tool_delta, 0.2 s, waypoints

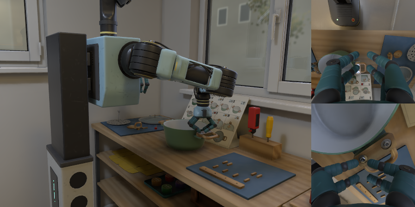R 223 334 1168, 0 100 0, 100 0 2, 15, tips 19 -16 109, 19 15 109, -19 15 109, -19 -15 110. L -82 156 1361, 0 100 0, -57 0 82, 16, tips 19 16 131, 19 -16 131, -19 -16 131, -19 16 131. Base. Camera 446, 0 16 99, 100 -1 0

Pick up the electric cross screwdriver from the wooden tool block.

R500500475500500500499t500500500i500500500m500500500r500500500 L500500500500500500499t500500500i500500500m500500500r500500500 B500500500
